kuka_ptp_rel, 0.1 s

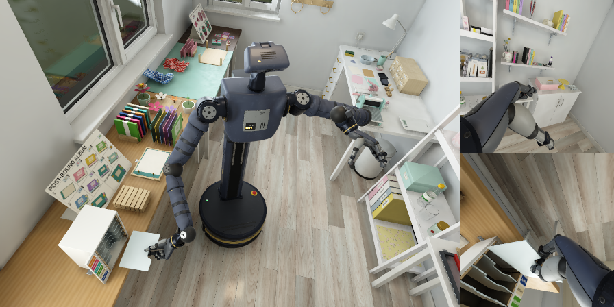R joints 24 36 -34 64 -5 -85 -72, 475 -562 64, 4 -100 -6, -1 6 -100, 0, tips 15 40 124, 24 53 126, 6 54 125, -10 43 56, -22 42 51. L joints 59 73 -30 142 37 -99 123, 493 330 550, 78 -23 -58, -41 -89 -20, 96, tips 15 12 123, 21 -106 124, 4 -106 125, -13 -107 122, -28 -104 102. Torso joints 771. Base. Camera 996 -380 1263, -65 20 -74, 21 97 8

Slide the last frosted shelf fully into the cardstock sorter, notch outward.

R: PTP_REL {A1 1.62, A2 -1.56, A3 -0.96, A4 -5.18, A5 -1.72, A6 2.40, A7 1.13}
R: GRIP(0.4)
L: PTP_REL {A1 0.05, A2 -0.02, A3 0.02, A4 0.07, A5 0.03, A6 -0.09, A7 0.01}
